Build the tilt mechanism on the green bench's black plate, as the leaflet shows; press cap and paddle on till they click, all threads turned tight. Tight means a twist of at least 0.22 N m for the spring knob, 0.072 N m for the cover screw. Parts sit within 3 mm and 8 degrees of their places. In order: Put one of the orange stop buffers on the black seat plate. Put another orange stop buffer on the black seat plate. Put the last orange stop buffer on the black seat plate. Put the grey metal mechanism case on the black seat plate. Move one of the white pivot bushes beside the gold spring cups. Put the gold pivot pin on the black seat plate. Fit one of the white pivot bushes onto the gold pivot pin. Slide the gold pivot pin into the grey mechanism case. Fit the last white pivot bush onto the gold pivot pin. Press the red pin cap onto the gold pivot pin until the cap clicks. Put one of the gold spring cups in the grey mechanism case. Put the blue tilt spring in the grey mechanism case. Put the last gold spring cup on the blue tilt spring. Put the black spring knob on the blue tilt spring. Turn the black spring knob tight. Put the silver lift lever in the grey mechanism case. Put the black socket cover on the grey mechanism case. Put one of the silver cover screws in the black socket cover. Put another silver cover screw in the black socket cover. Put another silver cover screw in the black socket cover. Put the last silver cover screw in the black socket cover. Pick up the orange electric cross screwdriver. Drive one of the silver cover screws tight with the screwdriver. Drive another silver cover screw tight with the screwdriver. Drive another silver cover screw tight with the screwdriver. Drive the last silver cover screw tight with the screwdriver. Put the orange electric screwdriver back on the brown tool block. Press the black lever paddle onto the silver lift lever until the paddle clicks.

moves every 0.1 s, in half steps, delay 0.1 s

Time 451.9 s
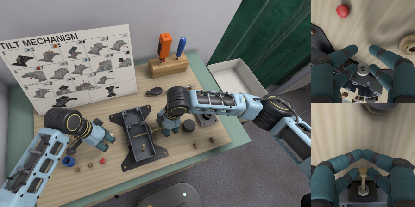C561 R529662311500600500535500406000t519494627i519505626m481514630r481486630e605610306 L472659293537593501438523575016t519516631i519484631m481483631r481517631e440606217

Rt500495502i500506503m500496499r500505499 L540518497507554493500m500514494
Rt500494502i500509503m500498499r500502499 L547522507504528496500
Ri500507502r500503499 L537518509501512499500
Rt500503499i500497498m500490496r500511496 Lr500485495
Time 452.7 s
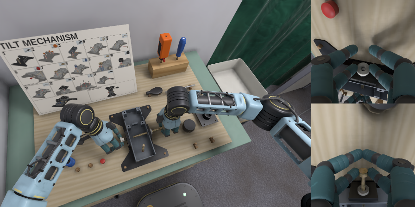C561 R529662311500600500535500406000t519493627i519505626m481514630r481486630e605610306 L479663293540591492466523591016t519516631i519484631m481483631r481517631e443609222

Rt500495503i500507503m500496499r500504499
Rt500494502i500509503m500498499r500502499 Lm500515494
Rm500498499r500502499
Rt500501500i500500499m500493498r500507498
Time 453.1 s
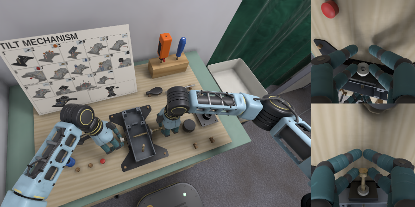C561 R529662311500600500535500406008t519488630i519512629m481515630r481485630e605610306 L479663293540591492466523591016t519516631i519484631m481483631r481517631e443609222

R497500497t500507497i500490496m500485494r500515494 L503500497
R492500494t500512495i500482492m500478490r500522490 L503502497r500483493
R487500493 L501504496500498500500
R487498493t500503499i500495498m500484493r500516493 Lm500516494
